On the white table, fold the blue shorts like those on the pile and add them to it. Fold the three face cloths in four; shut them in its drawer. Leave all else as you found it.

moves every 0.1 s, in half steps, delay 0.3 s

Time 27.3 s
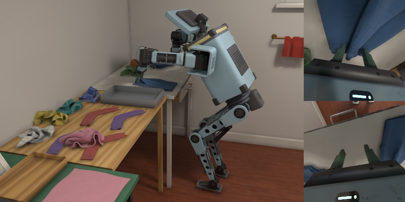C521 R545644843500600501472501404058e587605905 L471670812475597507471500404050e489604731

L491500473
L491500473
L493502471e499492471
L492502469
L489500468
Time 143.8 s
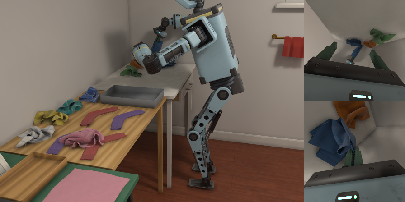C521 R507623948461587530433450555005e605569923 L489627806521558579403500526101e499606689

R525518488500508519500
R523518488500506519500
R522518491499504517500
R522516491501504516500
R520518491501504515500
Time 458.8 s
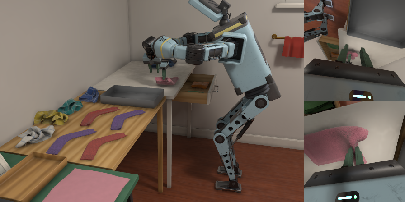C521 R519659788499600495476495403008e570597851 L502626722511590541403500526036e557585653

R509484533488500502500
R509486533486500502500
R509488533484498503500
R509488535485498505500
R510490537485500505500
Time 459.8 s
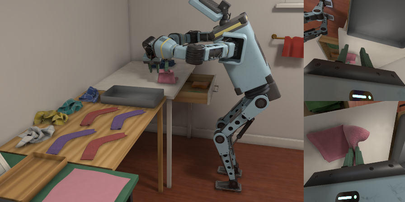C521 R524650807493596471477470407008e583599879 L502626722511590541403500526036e557585653

R508512531482500504500
R506514532483500506500
R507514527485500505500
R506514525485500505500
R505514522484500503500
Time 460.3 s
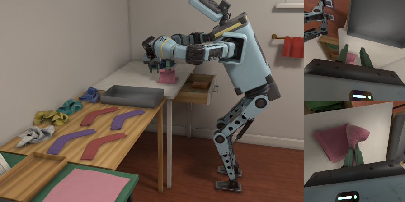C521 R526652816489589456478455414008e593604890 L502626722511590541403500526036e557585653

R504516520484500503500
R504518518487500504500
R503520516487500504500
R502520514487500504500
R503518510489500504500
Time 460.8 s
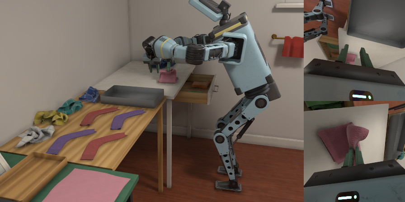C521 R528656823486582444480443421008e601610895 L502626722511590541403500526036e557585653

R502510506
hold
hold
hold
hold
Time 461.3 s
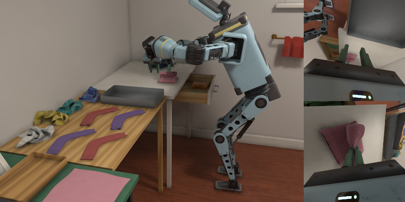C521 R529661825484577438481436426008e605614897 L502626722511590541403500526036e557585653

hold
R501506502494500500500
R499514504490498501500
R501520508490498503500
R501518508490500503500
R500518506490500503500
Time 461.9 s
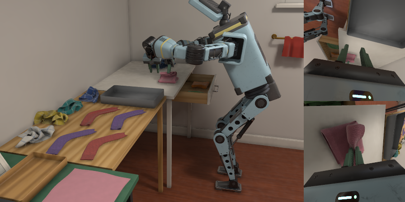C521 R529662826484574435481433428008e606616897 L502626722511590541403500526036e557585653

R500516506492500502500
R501508502494500502500
hold
R500500500
hold
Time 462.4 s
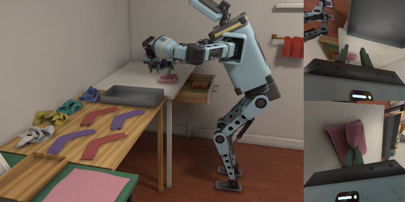C521 R529666827483569430483428433008e608620897 L502626722511590541403500526036e557585653

R500500500500500500521
R500500500
R500500500
hold
hold
hold
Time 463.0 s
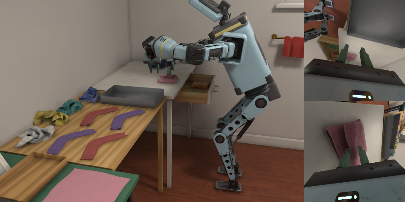C521 R529666827483569430483428433029e608620897 L502626722511590541403500526036e557585653

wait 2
R502496508e502490506
R505492515
R504488520
R504488520
R505484522
R505482522
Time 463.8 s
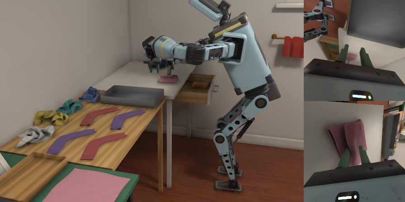C521 R530665830483569430483428433029e610618899 L502626722511590541403500526036e557585653

R504480520
R506478517
R506476517
R505476515
R502476514
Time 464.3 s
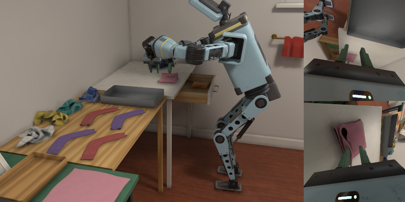C521 R531660836483569430483428433029e612615901 L502626722511590541403500526036e557585653

R502476512
R503478510
R502482508
R501490504
hold
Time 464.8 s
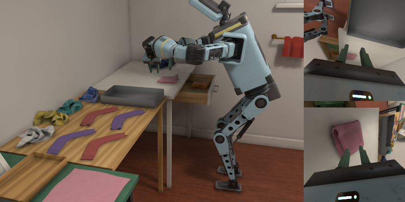C521 R532653839483569430483428433029e614613903 L502626722511590541403500526036e557585653

R500500500
hold
R499500498502500499500
R498498492508500499500
R498498486516500499503
R496496482522502497500
R497498478525502498500
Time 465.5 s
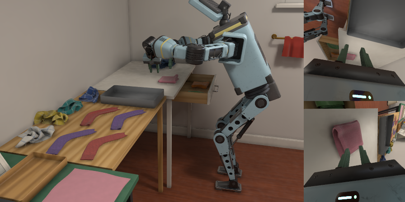C521 R532652840483570431483429432029e613612903 L502626722511590541403500526036e557585653

R494498477525500498500e469472489
R494498475527500498500
R493500473528502497500
R495502470530502496505
R494502468533500498500
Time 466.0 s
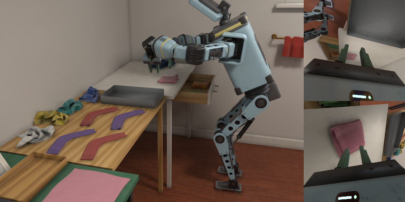C521 R531651834484584448481445418032e605605900 L502626722511590541403500526036e557585653

R492502469533500498500
R492502469531500498500
R491502467531502498503
R491504467531502498500
R489510468531502498500
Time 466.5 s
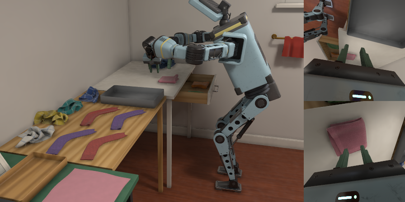C521 R529652826485596475480472406037e592599891 L502626722511590541403500526036e557585653

R490518470531504498500
R492522469529504499503e459488438
R490524470525502500500e463490436
R491526471525502498500 L500500500
R491526473523502499500
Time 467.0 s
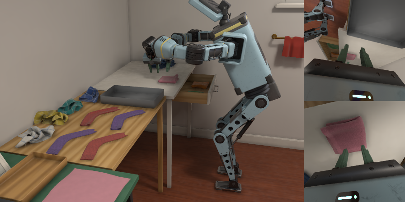C521 R526655817487599504477501403043e579595874 L502626722511590541403500526036e557585653

R494524477518502498500
R496514487510500499500
R499504496
hold
hold
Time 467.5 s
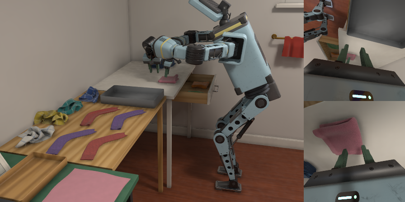C521 R524661810488596524476521405043e573596859 L501627722511590541403500526036e557585653

R500508500
R499514498
R499518498
R499520498
R501522497
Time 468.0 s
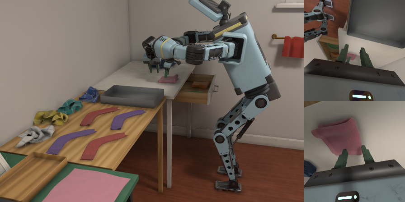C521 R524662810488596524476521405043e573597859 L502626722511590541403500526036e557585653

R501524497
R500524500
R500520500499500503500
R499518498
R499516498
